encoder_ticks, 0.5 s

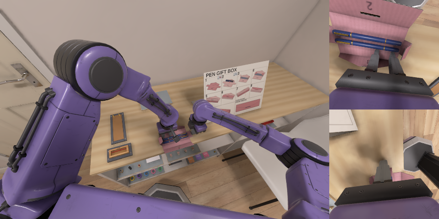R joints 67 38 98 104 -76 -107 -15, 464 -112 795, 1 -1 -100, -91 -42 0, 0. L joints 133 -15 26 107 -20 -30 85, 426 43 794, 5 2 -100, -41 91 0, 30. Torso joints 703. Base. Head 8 52. Camera 122 10 1412, 61 9 -79, 14 -99 0
2808,2479,3160,3230,1185,832,1872,0,3558,1883,2343,3260,1820,1703,3016,30,703,0,0,2048,2139,2640

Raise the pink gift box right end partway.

2826,2460,3153,3233,1207,823,1898,0,3543,1873,2335,3254,1815,1716,3016,30,702,0,0,2048,2138,2639
